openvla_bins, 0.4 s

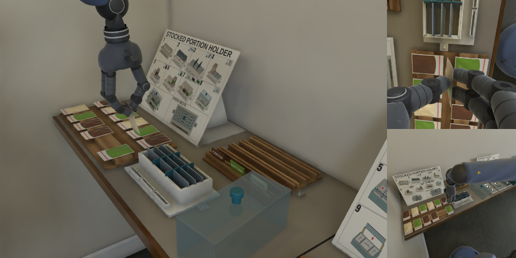R -174 -60 981, 6 88 48, -83 31 -46, 1, tips 0 -13 175, 15 10 177, -15 9 177. Base. Camera 518, -1 -90 -44

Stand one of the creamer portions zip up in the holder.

188 136 103 109 113 154 0 128 128 128 128 128 128 128 128 128 128 128 128
